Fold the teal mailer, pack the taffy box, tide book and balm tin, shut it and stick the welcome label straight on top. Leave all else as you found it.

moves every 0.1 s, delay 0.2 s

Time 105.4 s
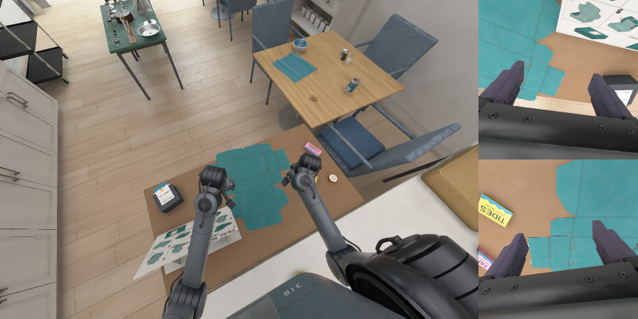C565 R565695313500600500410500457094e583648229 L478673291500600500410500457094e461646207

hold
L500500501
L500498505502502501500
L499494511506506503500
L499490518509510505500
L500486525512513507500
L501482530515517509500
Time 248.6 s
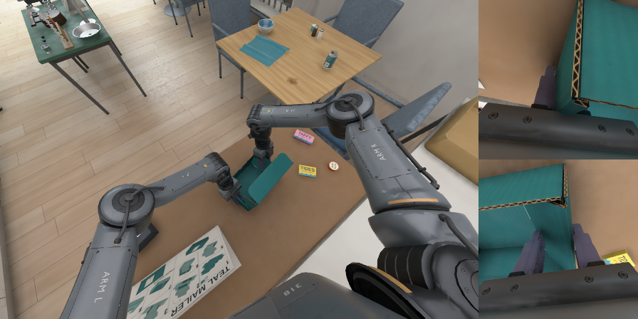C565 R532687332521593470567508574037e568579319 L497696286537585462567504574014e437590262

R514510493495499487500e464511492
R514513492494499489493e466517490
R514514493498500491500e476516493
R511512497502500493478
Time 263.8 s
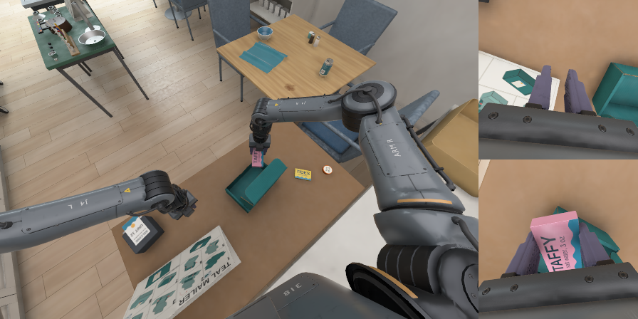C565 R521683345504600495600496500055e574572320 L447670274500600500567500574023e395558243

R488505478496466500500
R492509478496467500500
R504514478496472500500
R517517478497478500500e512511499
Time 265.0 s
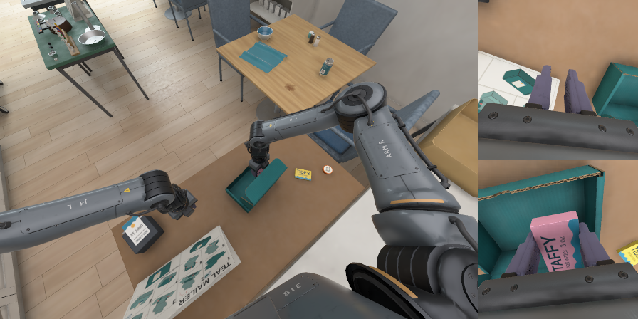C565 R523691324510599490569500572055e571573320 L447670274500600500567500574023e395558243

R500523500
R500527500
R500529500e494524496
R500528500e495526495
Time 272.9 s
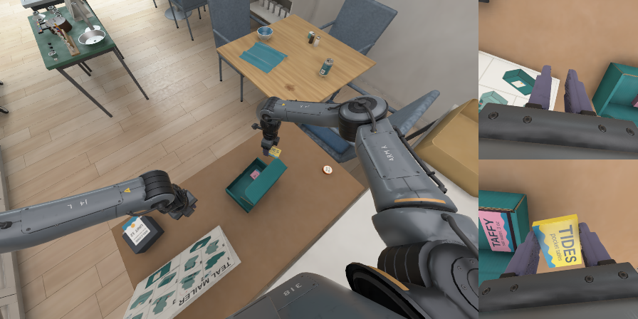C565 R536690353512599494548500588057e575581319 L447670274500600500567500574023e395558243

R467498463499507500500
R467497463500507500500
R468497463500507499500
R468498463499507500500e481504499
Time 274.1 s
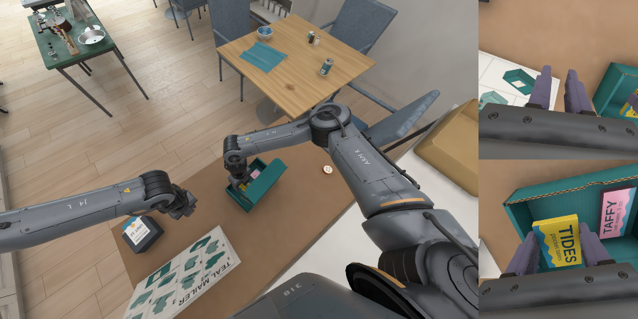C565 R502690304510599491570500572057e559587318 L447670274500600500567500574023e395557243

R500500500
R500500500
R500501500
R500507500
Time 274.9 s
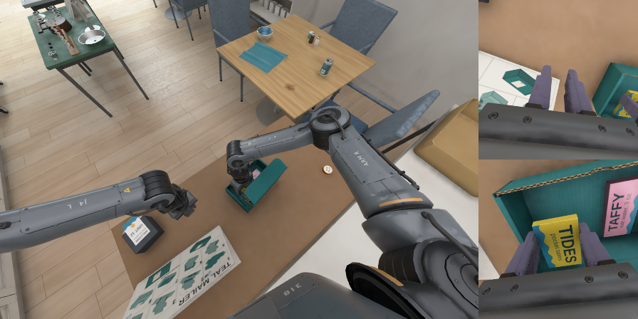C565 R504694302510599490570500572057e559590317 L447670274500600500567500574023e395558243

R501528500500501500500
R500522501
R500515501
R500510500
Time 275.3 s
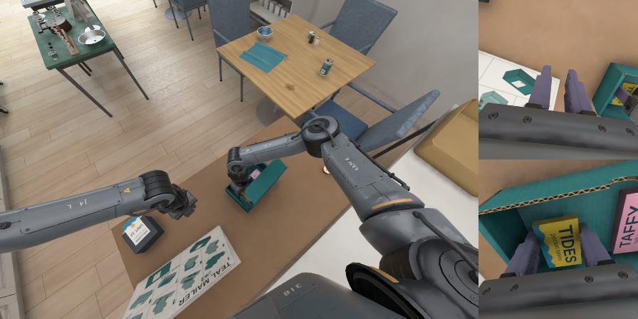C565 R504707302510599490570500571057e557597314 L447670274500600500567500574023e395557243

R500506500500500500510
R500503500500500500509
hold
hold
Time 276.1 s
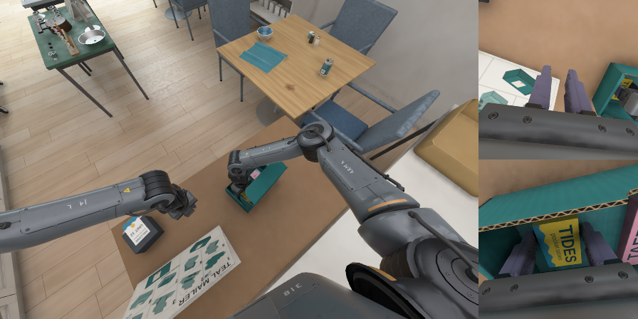C565 R503713302510599490570500571066e555600312 L447670274500600500567500574023e395557243

R500483500
R500467500
R500462502
R499463503500500500508
R496468517500502500500
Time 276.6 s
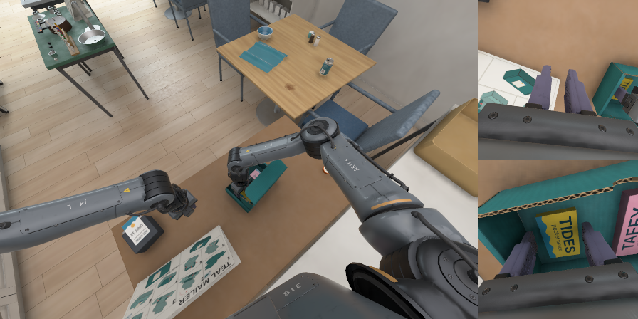C565 R503705302510599490570500571066e557596314 L447670274500600500567500574023e395558243

R495474534501505499500
R507483543501510499500
R522491543502515499500e520488504
R533497541503517499500e528491502
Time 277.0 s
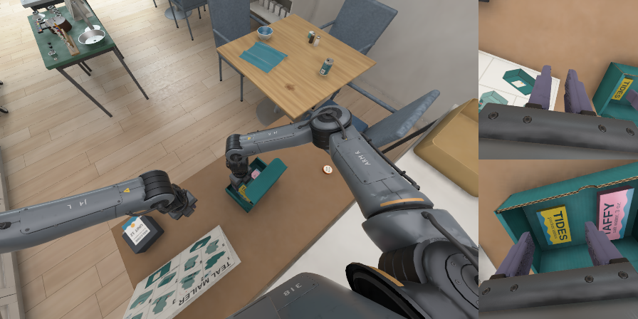C565 R502691310510599491573499568074e559588317 L447670274500600500567500574023e395558243

R535500539503517500500e528495501
R535502538502518500500
R536502538502518500500
R537501538503517499500
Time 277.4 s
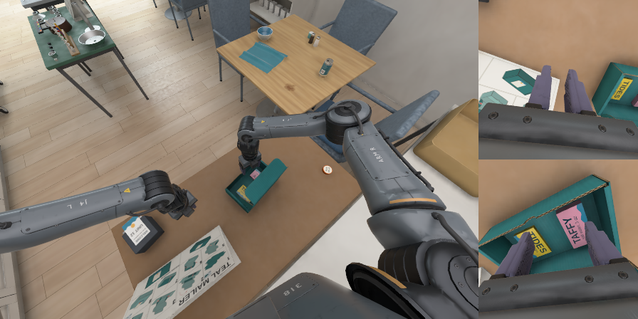C565 R515689328508599492587497548074e570584318 L447670274500600500567500574023e395558243

R538501536503517499500
R541502531502518500500
R545502525502518500500
R549502516503517500500
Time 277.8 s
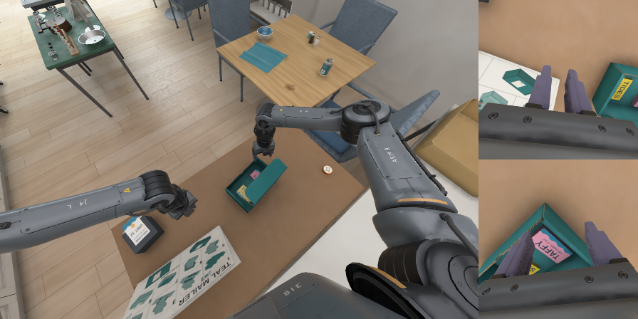C565 R531689345507600493597495523074e580583317 L447670274500600500567500574023e395558243

R551502506502517500500
R551502497502518500500
R550501491502518500500e541494483
R550502487502517500500e541492480
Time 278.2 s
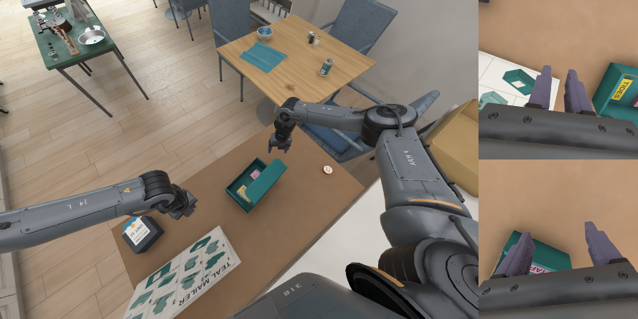C565 R552690352505600495600494495074e595583314 L447670274500600500567500574023e395558243

R550502487502517501500
R551502486501518501500
R550501486501518500500
R549502486502517500500
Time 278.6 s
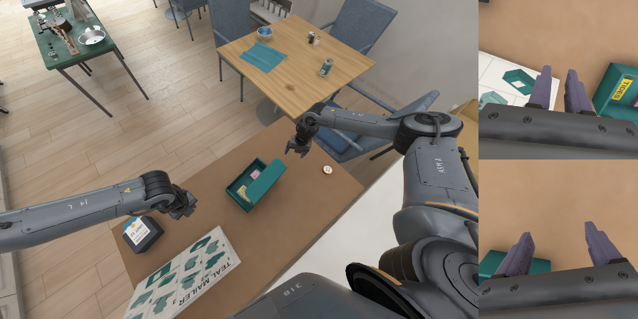C565 R575691348504600497595496468074e613580305 L447670274500600500567500574023e395558243

R550502486502517501500
R551502486501518501500
R550502486501518501500
R549504487501517501500
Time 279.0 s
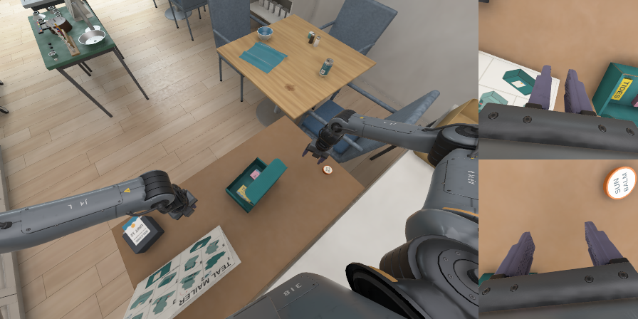C565 R597692341502600499583497444074e628577293 L447670274500600500567500574023e395558243

R547506487501516501500
R536509490501512500500
R522510494500506500500
R508507498500502500500
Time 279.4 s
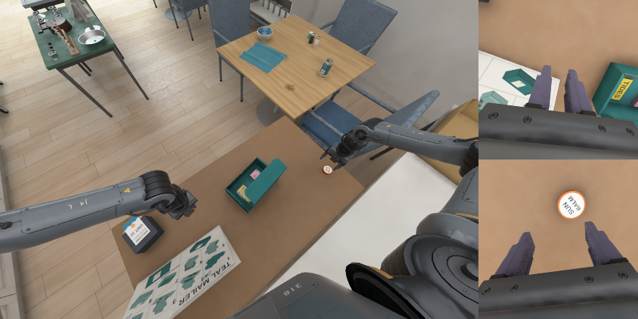C565 R619694335500600500565500424074e636574284 L447670274500600500567500574023e395558243

hold
R500500500
hold
R500501500
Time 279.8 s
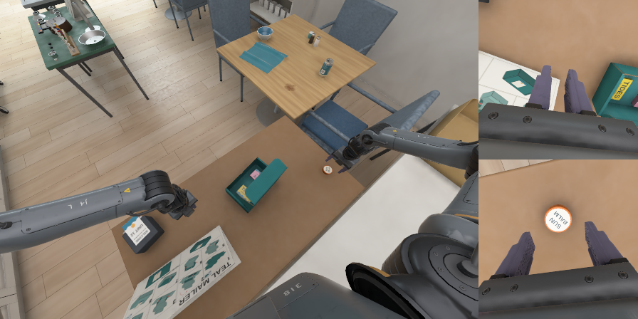C565 R625697333500600500560500420074e637574283 L447670274500600500567500574023e395558243

R500506500
R500512500
R499519500
R500524501
R500526500
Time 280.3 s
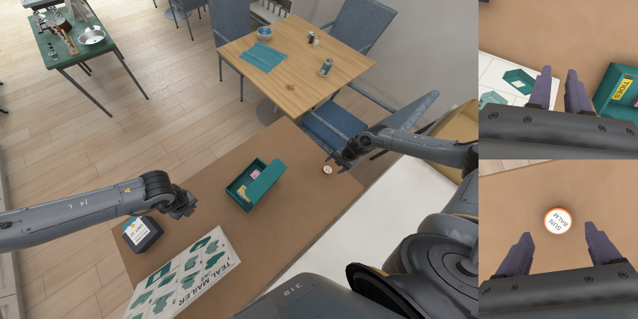C565 R625699334500600500560500420074e636575284 L447670274500600500567500574023e395558243

R500525500
R500520500
R500513500e493506507
R500506500
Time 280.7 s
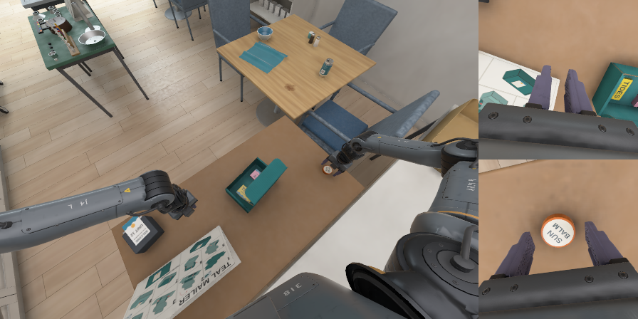C565 R625710334501600500560499420074e631582288 L447670274500600500567500574023e395558243

R500501501
hold
R500500500500500500472
hold
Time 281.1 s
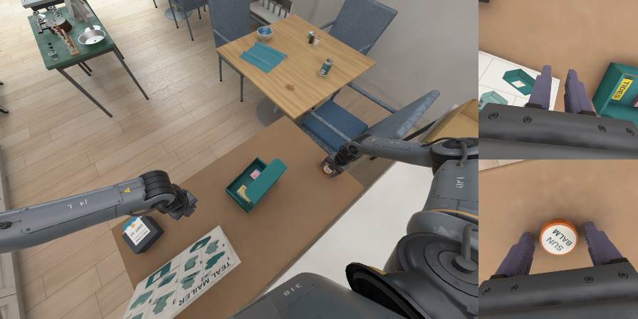C565 R625714334501600500560500420074e629583290 L447670274500600500567500574023e395558243

hold
hold
hold
hold
hold
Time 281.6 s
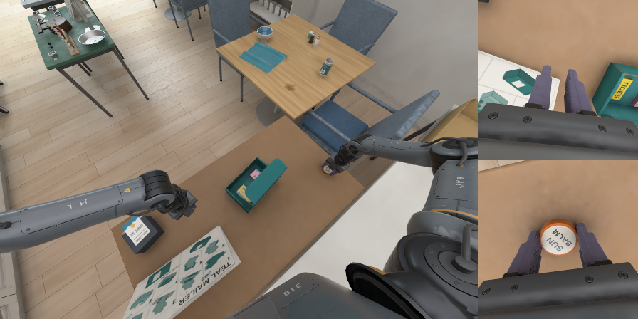C565 R625714334501600500560500420051e629583290 L447670274500600500567500574023e395558243

hold
R496489501
R489478504
R475475509
R461478513500499500500
R452484515500498501500
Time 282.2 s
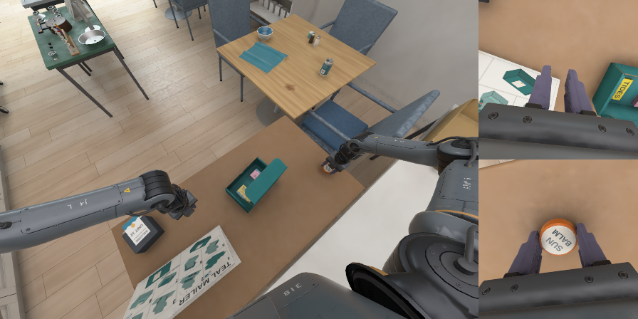C565 R623709335501600500560500420050e631580289 L447670274500600500567500574023e395558243

R450488516499498501500
R450490516499498500500
R450491517
R450492516500499500500
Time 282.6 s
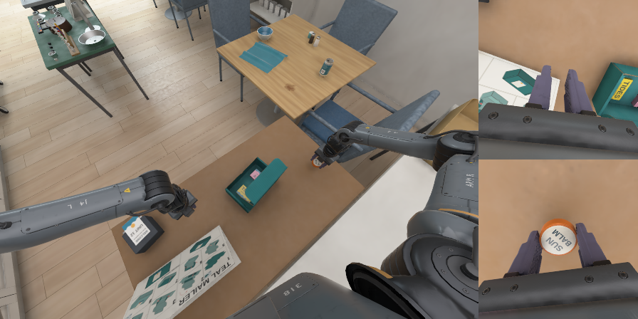C565 R603701341500600500562500421050e627580293 L447670274500600500567500574023e395558243

R451492516500498500500e473503521
R451491517500498500500
R450491517500498500500
R450491516
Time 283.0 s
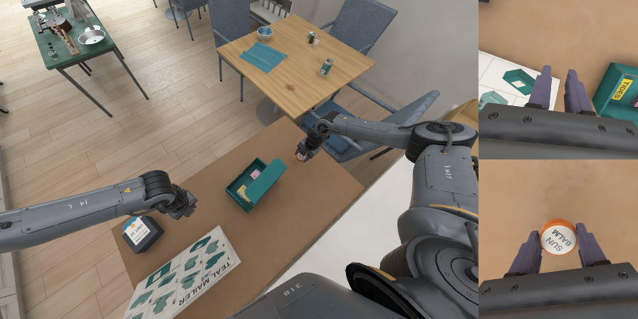C565 R581698348500600500564500423050e617583302 L447670274500600500567500574023e395558243

R450491515500498500500
R450491513
R449492508500498500500
R449492498
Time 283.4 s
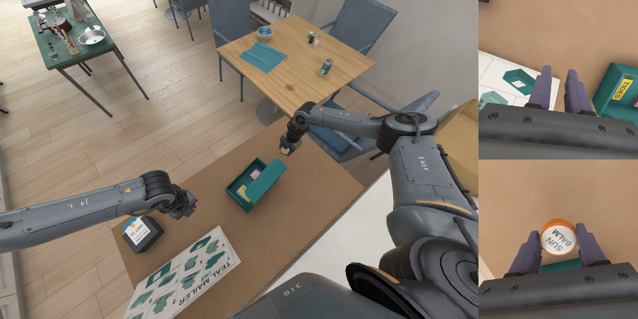C565 R559694355500600500566500425050e602585310 L447670274500600500567500574023e395558243

R450493489500499500500e471499509
R454495479500498500500
R458495471500498500500
R462496464500498500500
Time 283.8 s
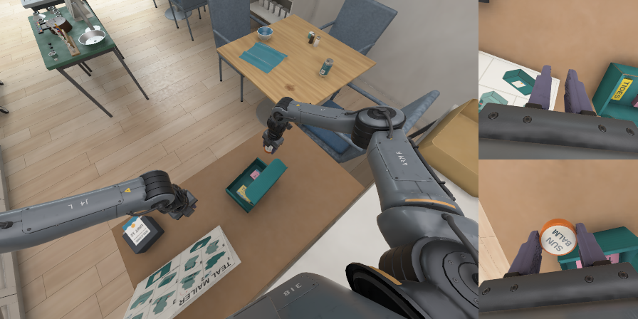C565 R536690355500600500568500426050e587586316 L447670274500600500567500574023e395558243

R464497462
R466498460499499500500
R469500457499498500500
R479504454e490506500
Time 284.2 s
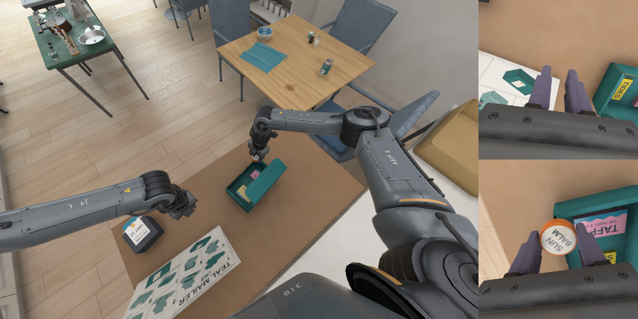C565 R519688340500600500569500428050e580587317 L447670274500600500567500574023e395558243

R491508454500499500500
R503508465
R510508478
R508505490
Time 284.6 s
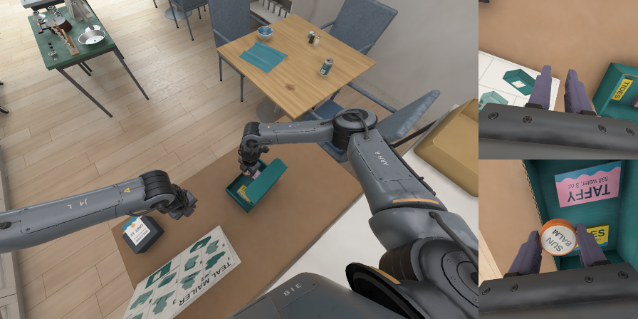C565 R509689320500600500571500430050e575590316 L447670274500600500567500574023e395558243

hold
hold
hold
hold
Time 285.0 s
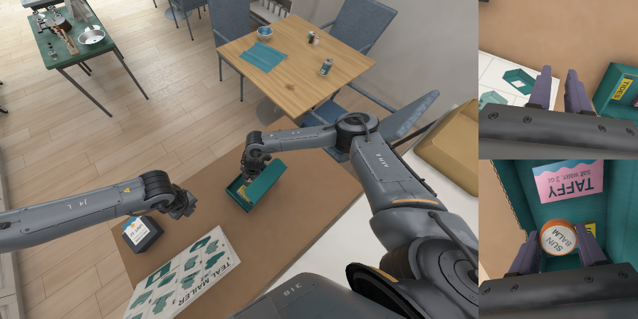C565 R512692314500600500571500430050e578592315 L447670274500600500567500574023e395558243

R501507500
R500515500
R500523499
R500527499500499500500
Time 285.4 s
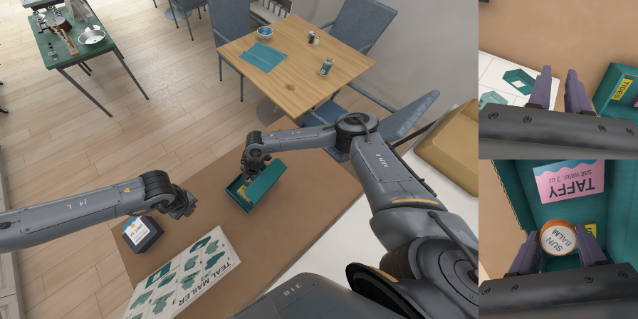C565 R512693315500600500571500430050e578593315 L447670274500600500567500574023e395558243

R500529500
R500528501
R500522500
R500516500
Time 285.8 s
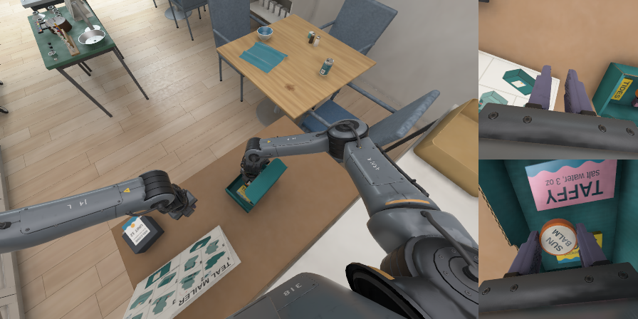C565 R512704314501600500572499430050e575598313 L447670274500600500567500574023e395557243

R501510500
R500506500500500500510
hold
hold
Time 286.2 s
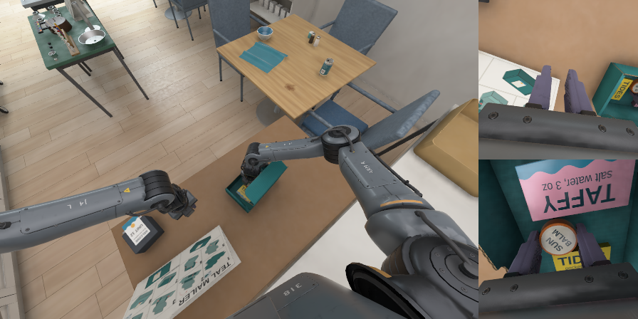C565 R512712314500600500572500430050e574602312 L447670274500600500567500574023e395558243

R500500500
hold
hold
hold
hold
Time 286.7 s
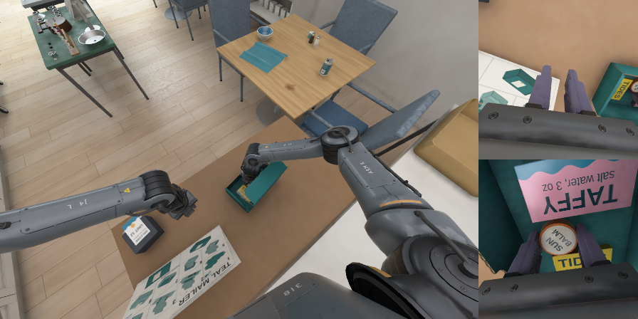C565 R512713315500600500572499430050e573603311 L447670274500600500567500574023e395558243

hold
hold
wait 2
R500484500 L500490500
R500467500e509481507 L500479500
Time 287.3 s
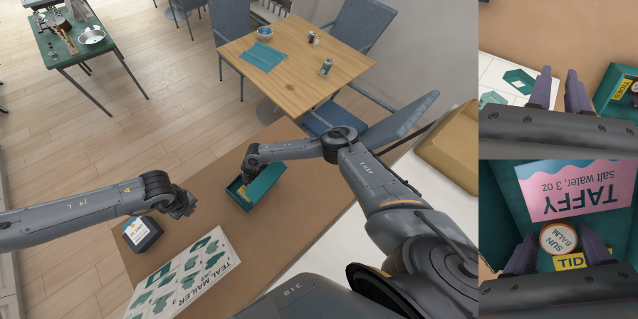C565 R512713314500600500572499430060e573603311 L447670274500600500567500574023e395558243

R500461501e509478508 L500468501
R498462502500500500500e506481507 L500461500
R489463510e497483507 L500459499
R481461518e487481508 L500459500
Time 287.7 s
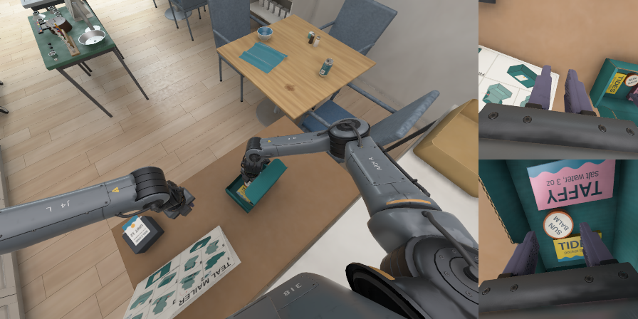C565 R512700314500600500572500430060e576597314 L447659274500600501567500574023e394552241

R482456517e487472510 L499458501
R489452511e491459511 L500460500
R496450504e494450510 L501469499
R499448501e497447507 L500479500
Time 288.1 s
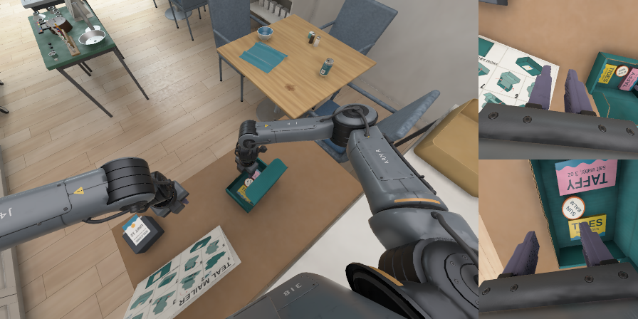C565 R505681321500600500572500430060e574587317 L447640274500600501567500574023e393540236

R501448500e501451503 L500490500e500496497
R501449499e501451499 L501497500e500497500
R500449500e501448496 L500500500
R499450500e498447492
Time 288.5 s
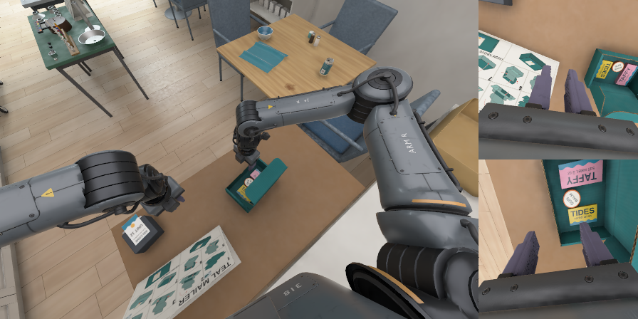C565 R505657321500600500572500430060e573564320 L447632274500600500567500574023e393534232

R500461500e499462492
R500474500
R500487499
hold
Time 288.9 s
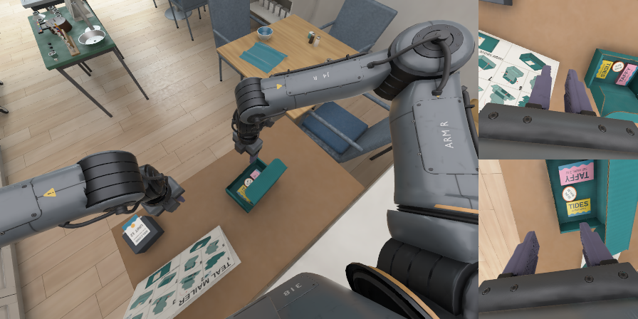C565 R505638322500600500572500430060e573544318 L447632274500600500567500574023e393534232

hold
hold
B500500497
B499501490
B497502479
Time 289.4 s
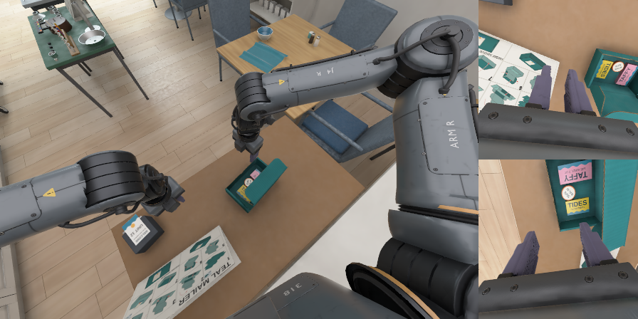C565 R505636321500600500572500430060e573542317 L447632274500600500567500574023e393534232

B495503468
R501500500 B494503458
B493504449
B492505441
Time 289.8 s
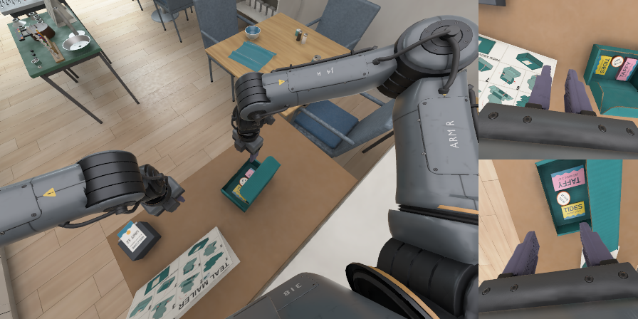C565 R505636321500600500572500430060e572542319 L447632274500600500567500574023e392534231

B491506434
B491506429
B490506426
B490506425
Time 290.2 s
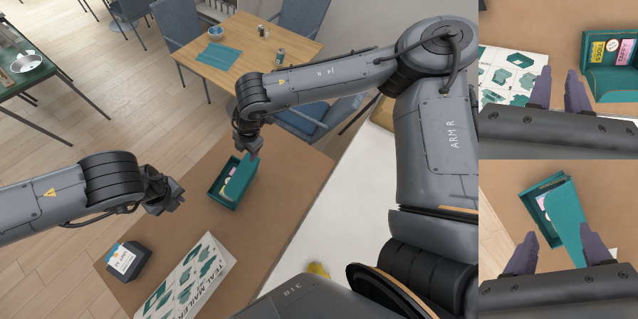C565 R505636321500600500572500430060e570542319 L447632274500600500567500574023e392534230

B490507424
B490507425
B490506428
B491506433
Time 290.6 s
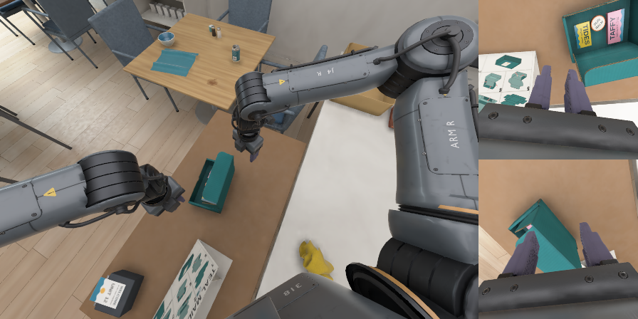C565 R505636321500600500572500430060e570542320 L447632274500600500567500574023e392534230

B492505439
B493504446
B494504455
B495503465
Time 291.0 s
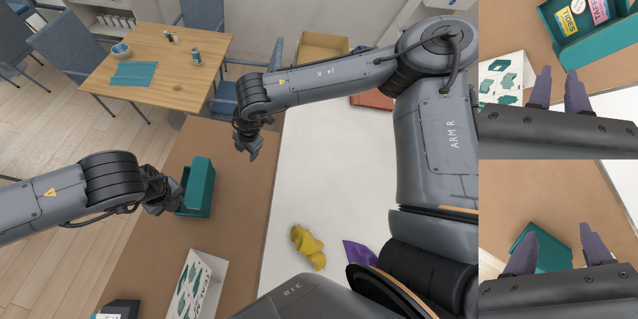C565 R505636321500600500572500430060e571542319 L447632274500600500567500574023e392534230

B496502475
B498501486
hold
hold
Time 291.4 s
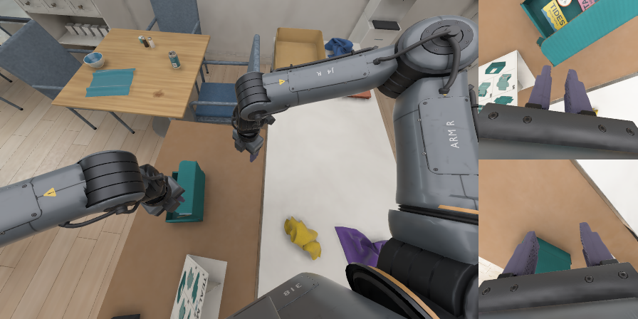C565 R505636321500600500572500430060e573542318 L447632274500600500567500574023e393534232

hold
hold
R494509496501503503514 L501504506500506503525
R487520492502505507500 L501508513499514506500
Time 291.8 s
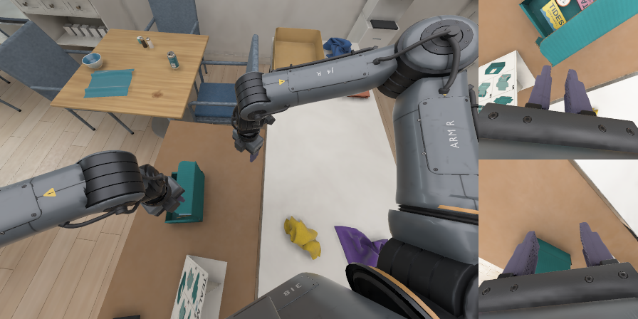C565 R505636321500600500572500430060e574542317 L447632274500600500567500574023e393534232

R482530488503507510500 L503512518498520509500
R477536485503510513500 L503514522497525511500
R475539484503511514500 L503516524496527512500
R475539484503511515500e498533504 L503517525495527512500
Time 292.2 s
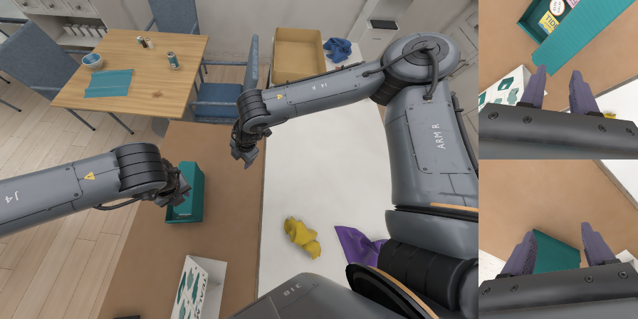C565 R498646317489599504565511424071e574548319 L448637280489599499582509556043e400534240

R475539484502510515500e499534503 L503517524494526512500
R475539484502510515500e499537501 L503517522493524511500
R476539484501510516500e501541498 L502517515495517508500
R475538484501509516500e500542496 L501514510498509504500
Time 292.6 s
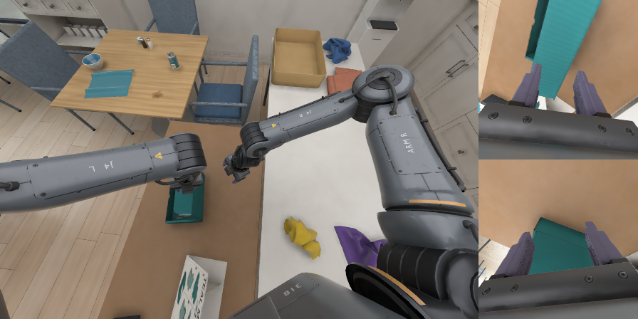C565 R487664310469594511548526416074e573563320 L449645291471596498594529517048e419536254

R475539484501509516500e501545494 L500508504
R475538484500509516500e499545491 L500501502
R475538485499509516500e496545488 L500500500500500500500
R475537485499508516500e491545485
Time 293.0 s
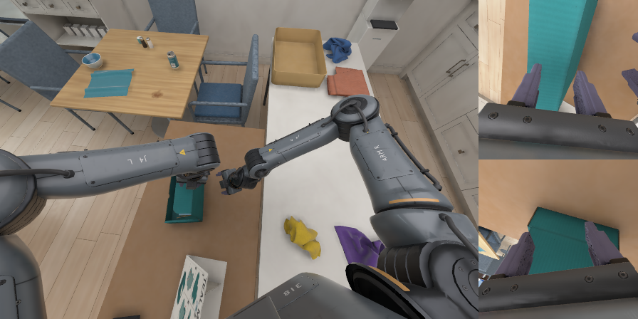C565 R476681303450585518528535411074e572581319 L449649295465594498594535504048e428539259

R473536486499508516500e486544483
R473535488499507515500e481543480
R477527492500504509500 L500500500
R483517496
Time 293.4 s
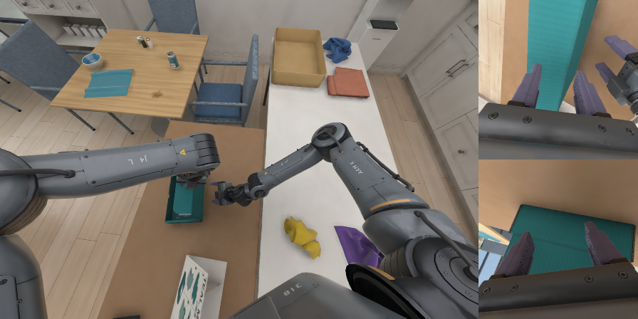C565 R464698297434572523508537407074e568601313 L449649295465594498594535504048e428539259

R490508500500500501500
hold
hold
hold
